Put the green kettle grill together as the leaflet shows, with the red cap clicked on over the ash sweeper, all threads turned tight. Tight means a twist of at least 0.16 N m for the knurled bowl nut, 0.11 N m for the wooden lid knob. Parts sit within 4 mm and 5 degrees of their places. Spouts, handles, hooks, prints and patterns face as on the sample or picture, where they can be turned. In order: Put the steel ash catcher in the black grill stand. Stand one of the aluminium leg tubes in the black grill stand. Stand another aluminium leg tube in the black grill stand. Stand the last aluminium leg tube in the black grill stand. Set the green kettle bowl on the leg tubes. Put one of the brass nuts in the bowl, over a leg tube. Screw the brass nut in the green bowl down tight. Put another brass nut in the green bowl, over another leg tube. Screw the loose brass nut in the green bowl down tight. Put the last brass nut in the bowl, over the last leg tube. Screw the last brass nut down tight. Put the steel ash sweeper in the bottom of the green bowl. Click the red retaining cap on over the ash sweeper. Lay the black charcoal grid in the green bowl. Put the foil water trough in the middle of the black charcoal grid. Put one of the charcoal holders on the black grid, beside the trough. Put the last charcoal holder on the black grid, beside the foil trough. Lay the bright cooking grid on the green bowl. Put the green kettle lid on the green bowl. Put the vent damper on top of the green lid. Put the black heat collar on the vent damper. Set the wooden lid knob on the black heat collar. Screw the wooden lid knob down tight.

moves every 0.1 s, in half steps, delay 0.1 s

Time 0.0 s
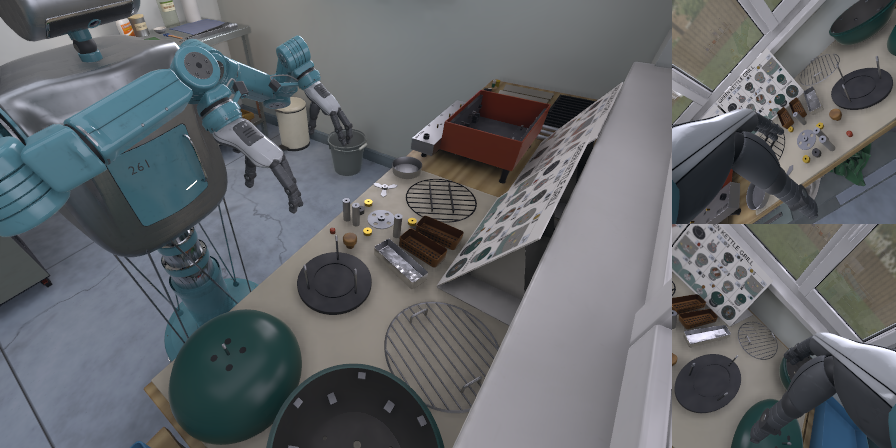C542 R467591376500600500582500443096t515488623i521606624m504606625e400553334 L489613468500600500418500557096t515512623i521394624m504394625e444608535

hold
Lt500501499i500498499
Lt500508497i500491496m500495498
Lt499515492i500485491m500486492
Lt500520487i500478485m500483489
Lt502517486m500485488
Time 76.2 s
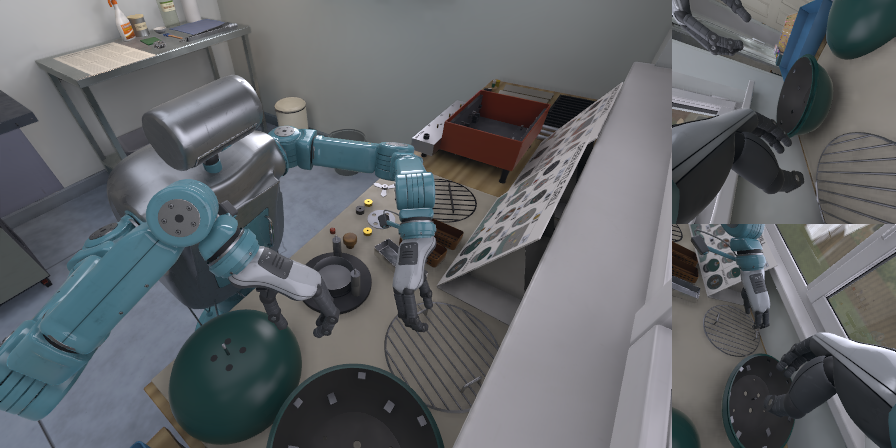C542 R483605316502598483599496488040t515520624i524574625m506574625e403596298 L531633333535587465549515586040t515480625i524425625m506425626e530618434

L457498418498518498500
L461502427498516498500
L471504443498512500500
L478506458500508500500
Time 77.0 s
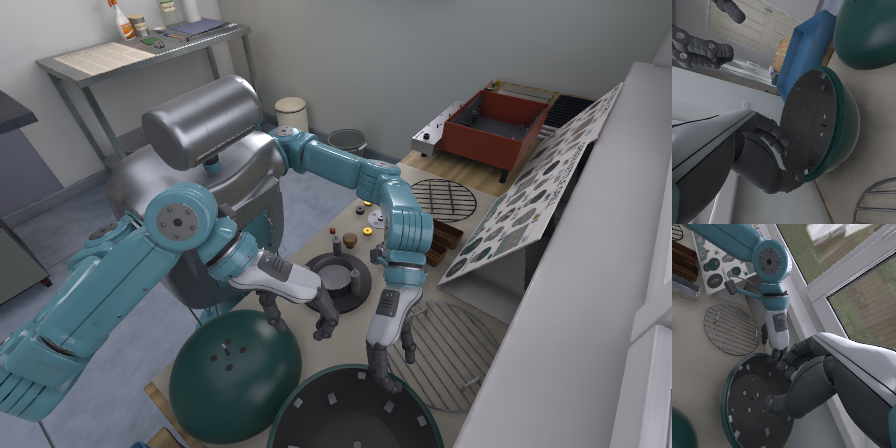C542 R483605316502598482599496488040t515520624i524574625m506574625e403596298 L520634312529587460562514577040t515480625i524425625m506425626e519617416

hold
Re506510499
Re518524498
Re526534498
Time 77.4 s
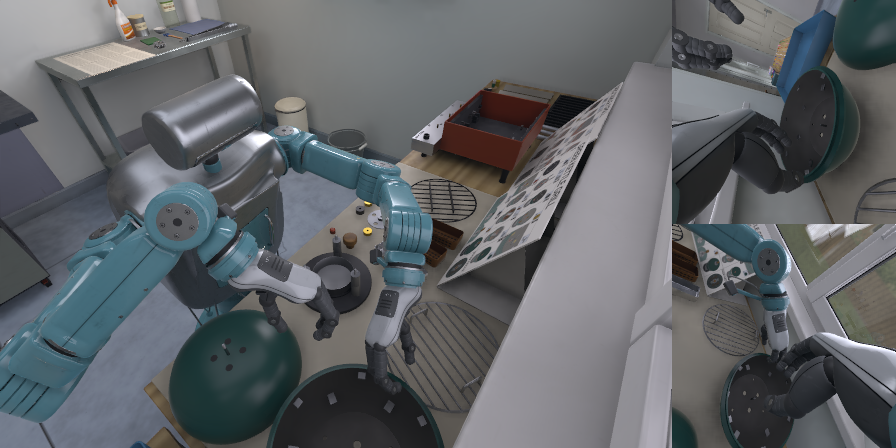C542 R483605316502598483599495488040t515520624i524574625m506574625e403596298 L520634312530587460562515577040t515480625i524425625m506425626e519617416

Re533538501
Re533538503
R500500500500500500500e525530502
R500500500e513516501
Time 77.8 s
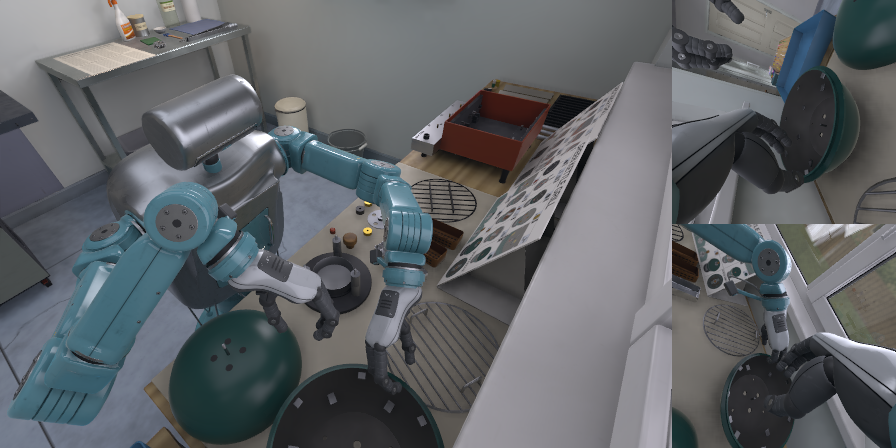C542 R483605316502598483599495488040t515520624i524574625m506574625e409604298 L520634312530587460562514577040t515480625i524425625m506425626e519617416

hold
hold
hold
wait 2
R500500502502500500500
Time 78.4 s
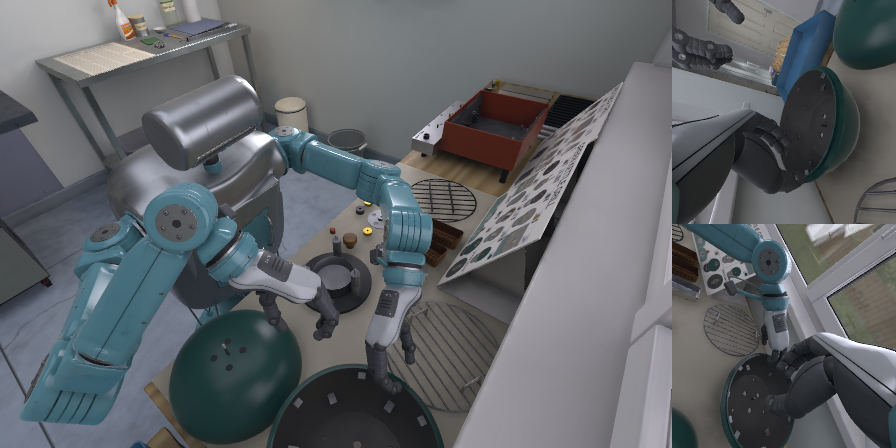C542 R483605316502598483599495488040t515520624i524574625m506574625e411605298 L520634312530587460562514577040t515480625i524425625m506425626e520617416

R504502507505502497500
R507504515513504495500e489498496
R512506524521506491500e487492497
R515506531528508489500e485496495
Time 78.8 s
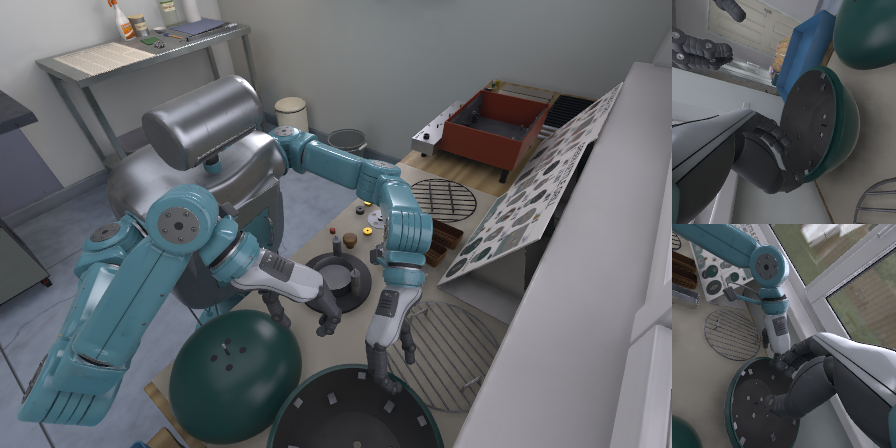C542 R484606319506599491599493485040t515520624i524574625m506574625e410605297 L520634312530587460562515577040t515480625i524425625m506425626e519617416

R518508541537510490500e482500494
R519510547547512489500e478500493
R518508553557516489500e473500492
R517504558568520493500e472498492 L500500498
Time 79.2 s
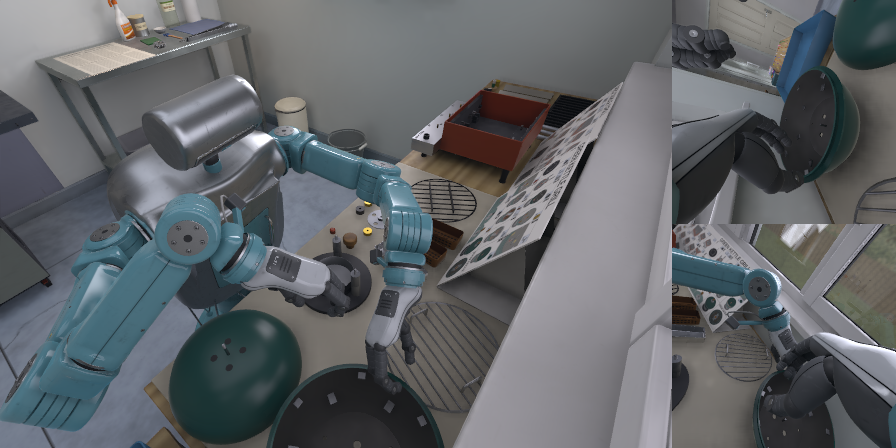C542 R489608330514596522596492473040t515520624i524574625m506574625e406605296 L520634312530587460562515577040t515480625i524425625m506425626e519617416

R514498560577524495500e470498493
R513490557586528499500e463496492
R512484551595532505500e461496492
R512474542605534509500e459498493
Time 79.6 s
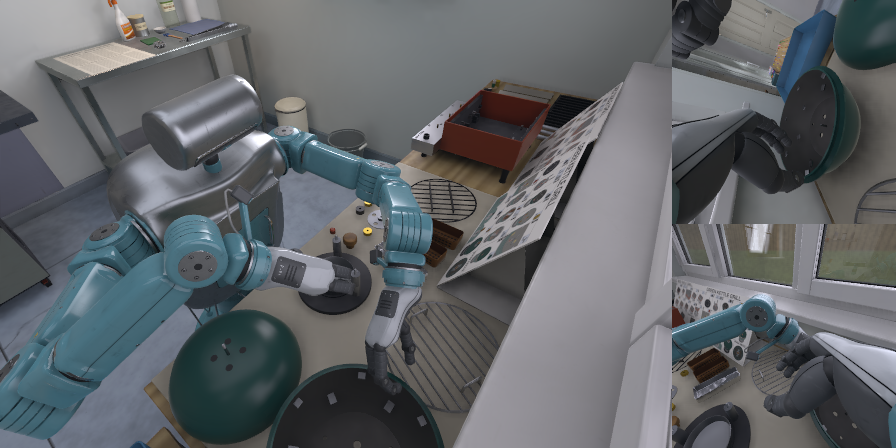C542 R492605344524567570589514456040t515520624i524574625m506574625e399604295 L520634312530587460562515577040t515480625i524425625m506425626e519617416

R513466528612538514500e457500493
R512460508617540518500e460502495
R515458486622542523500e458502495
R516460463627544526500e454502496
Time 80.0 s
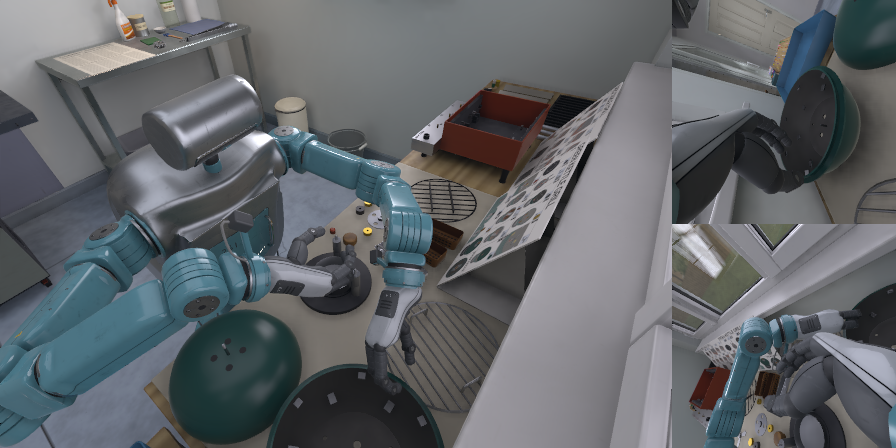C542 R495594347544501590571560464040t515520624i524574625m506574625e390604294 L520634312529587460562515577040t515480625i524425625m506425626e519617416

R515464439631544526500e454502498
R512472417631542524500e454508498
R509486397630542522500e459510499
R503502387628540520500
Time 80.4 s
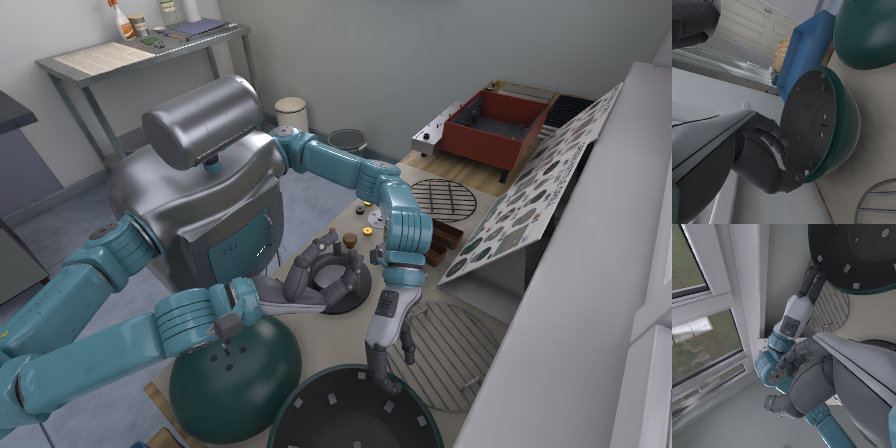C542 R499587332569448550556583509040t515520624i524574625m506574625e383604293 L520634312530587460562515577040t515480625i524425625m506425626e519617416

R494516382622540515500
R487528380617538510500
R480538384608536506500
R473548391599534502500e468508503
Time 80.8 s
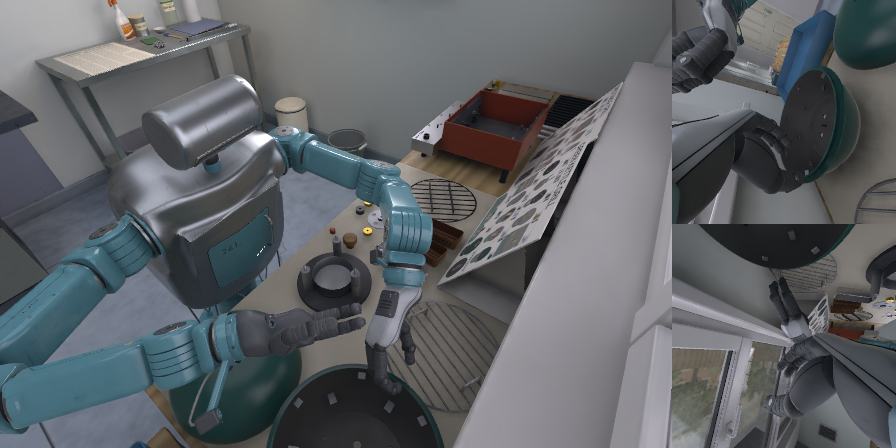C542 R497592302578446469560551562040t515520624i524574625m506574625e373607294 L520634312529587460562515577040t515480625i524425625m506425626e519617416

R468552405588534498500e470500505
R467550419577530497500e479500505
R468546433565526496500e482502504
R472542447551522497500e486506503
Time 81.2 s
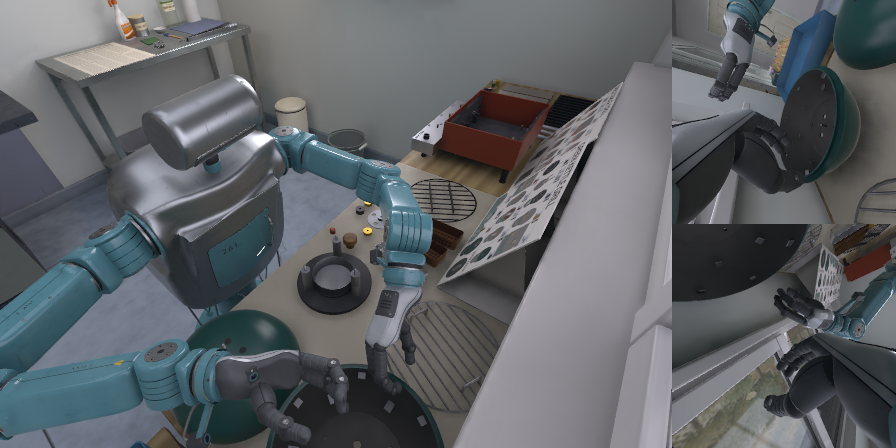C542 R489603282566474429575512565040t515520624i524574625m506574625e368608295 L520634312530587460562515577040t515480625i524425625m506425626e519617416

R477532460538518495500e490506502
R484522475526514496500e494500501
R491512488
R497504497504502501500
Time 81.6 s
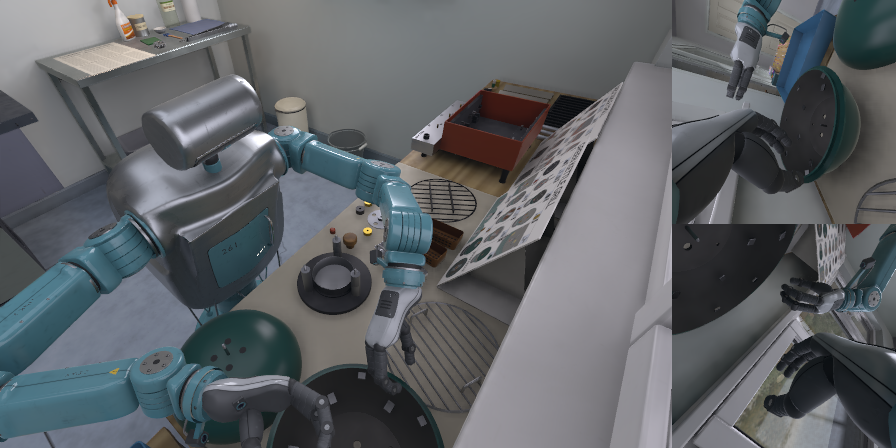C542 R485609276558488419581497558040t515520624i524574625m506574625e366608295 L520634312530587460562515577040t515480625i524425625m506425626e519617416

hold
R502498502500500500500
hold
R500500500
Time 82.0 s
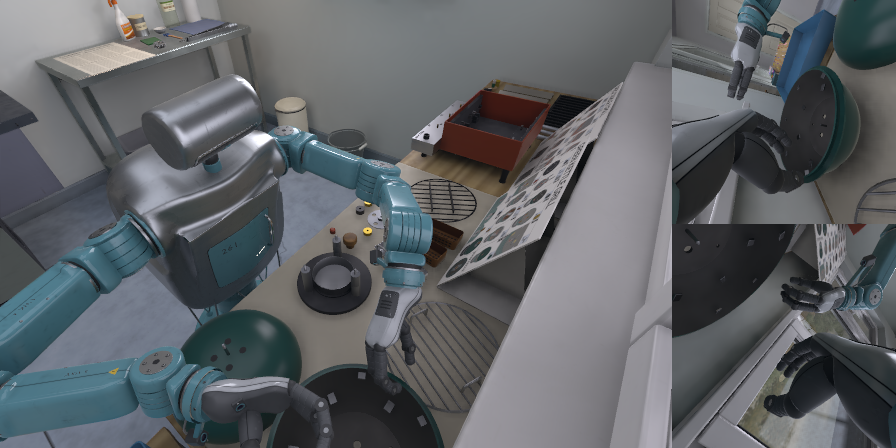C542 R486609276557489419581497558040t515520624i524574625m506574625e366608295 L520634312530587460562515577040t515480625i524425625m506425626e519617416

Re496512499
Re500522498
Re502526498
Re500528498
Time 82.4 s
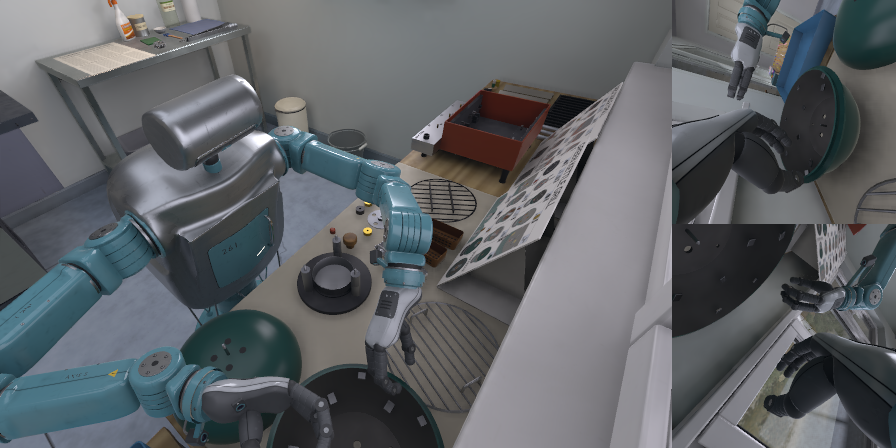C542 R486609276558488419581497558040t515520624i524574625m506574625e366612295 L520634312530587460562514577040t515480625i524425625m506425626e519617416

Re500530498
Re500530498
Re502528500 Le503496503
Re502526500
